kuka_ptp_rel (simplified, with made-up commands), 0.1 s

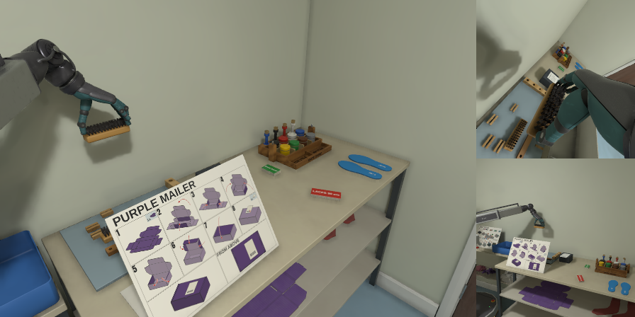R joints 45 102 228 -26 -76 46, 548 -603 361, 0 1 -100, -1 -100 -1, 93, tips 15 -13 121, 22 110 117, 4 109 120, -12 104 119, -28 101 99. Torso joints 706. Base. Camera -321 -315 675, 65 -60 -46, -69 -73 -2

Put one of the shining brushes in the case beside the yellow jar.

GRIP(91.7)
SET_base({forward -3.8, left -0.1, turn_left 0.00})
